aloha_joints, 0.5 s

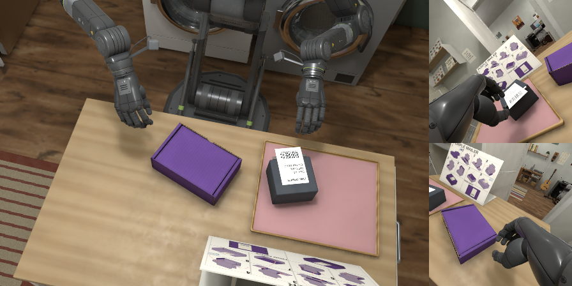R joints 66 47 -70 103 60 -51 48, 529 -114 971, -1 35 -94, 96 25 9, 20, tips 15 30 124, 21 64 125, 4 64 125, -13 65 122, -27 67 109. L joints -10 37 -1 133 0 -53 36, 437 305 950, 55 8 -83, -83 -4 -55, 26, tips 15 -26 125, 21 -67 125, 4 -68 125, -12 -68 121, -27 -70 109. Torso joints 332. Base. Camera 1121 166 1988, -48 -7 -87, -23 97 5
[-0.182, 0.649, -0.014, 2.330, 0.003, -0.920, 0.626, 0.27, 0.015, -0.026, 0.125, 0.021, -0.067, 0.125, 0.004, -0.068, 0.125, -0.012, -0.068, 0.121, -0.027, -0.070, 0.109, 1.153, 0.818, -1.218, 1.793, 1.047, -0.889, 0.840, 0.20, 0.015, 0.030, 0.124, 0.021, 0.064, 0.125, 0.004, 0.064, 0.125, -0.013, 0.065, 0.122, -0.027, 0.067, 0.109, 0.332, 0.000, 0.000, 0.000]

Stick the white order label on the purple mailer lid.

[-0.253, 0.144, -0.061, 2.187, -0.817, -0.612, 0.809, 0.27, 0.015, -0.026, 0.124, 0.021, -0.068, 0.125, 0.004, -0.068, 0.125, -0.012, -0.068, 0.121, -0.027, -0.070, 0.109, 1.151, 0.833, -1.210, 1.778, 1.052, -0.886, 0.837, 0.21, 0.015, 0.029, 0.125, 0.021, 0.064, 0.125, 0.004, 0.064, 0.125, -0.013, 0.065, 0.122, -0.027, 0.067, 0.109, 0.332, 0.000, 0.000, 0.000]
